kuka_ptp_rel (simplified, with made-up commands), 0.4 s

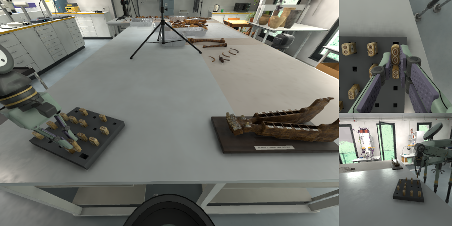R joints -110 109 70 103 54 108 108, 469 314 125, -8 -20 -98, -93 36 0, 13. Torso joints 617. Base. Head -1 43. Camera 239 -1 451, 73 -1 -68, -1 -100 0

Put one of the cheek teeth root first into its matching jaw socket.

PTP_REL {A1 0.01, A2 0.73, A3 -0.36, A4 0.61, A5 -1.00, A6 -0.36, A7 -0.86}
GRIP(8.2)
SET_torso({t1 -1.0})
